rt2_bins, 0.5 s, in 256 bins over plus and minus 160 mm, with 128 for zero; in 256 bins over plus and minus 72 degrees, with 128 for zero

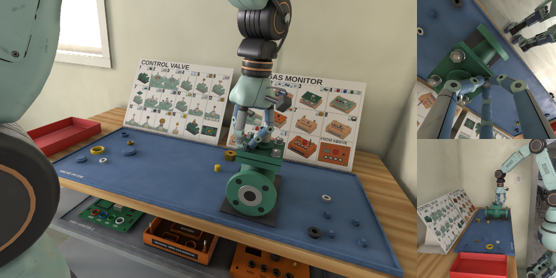R 374 -163 1021, 0 0 -100, -31 95 0, 11, tips 0 -13 146, 12 7 146, -11 7 146. Base. Camera -106 -242 1238, 86 30 -41, 36 -93 6

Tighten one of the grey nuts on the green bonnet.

0 128 128 128 128 128 124 228 128 128 128 128 128 128 128 128 128 128 128 128
